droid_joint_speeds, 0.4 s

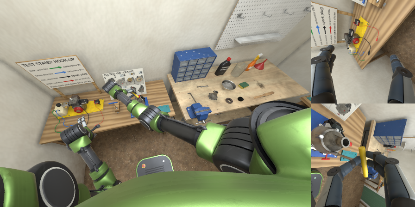R joints -38 46 47 -14 -95 97, 654 57 1140, 41 -70 -58, 30 -50 81, 8, tips 0 -12 144, 12 12 146, -12 13 146. L joints 26 -15 134 0 -109 0, 426 386 1147, 69 33 -65, -58 -28 -76, 126, tips 0 75 145, 12 -74 147, -12 -74 147. Torso joints 842. Base. Head -12 58. Camera 102 -12 1834, 52 -11 -85, -21 -98 0

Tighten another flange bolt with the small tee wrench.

[0.00, 0.01, -0.02, 0.00, 0.01, 0.00, 0.86, 0.000, -0.050, 0.017, 0.000, 0.044, 0.011, 0.000, 0.045, 0.011, 0.00, 0.00, 0.00, 0.00, 0.00, 0.00, 0.00, 0.000, 0.000, 0.000, 0.000, 0.000, 0.000, 0.000, 0.000, 0.000, 0.000, 0.000, 0.000, 0.000, 0.00, 0.00]
